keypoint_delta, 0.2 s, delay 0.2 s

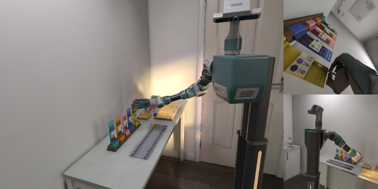R -102 427 1301, -93 -5 36, -36 -9 -93, 0, tips 17 34 107, 19 53 109, 7 43 70, -10 40 63, -22 39 57. Base. Camera 625, -1 26 97, 100 5 0

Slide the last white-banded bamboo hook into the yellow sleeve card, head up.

R537469465521569523511571512t500494500i499508499m500500500r500500500l500500501 B500500500
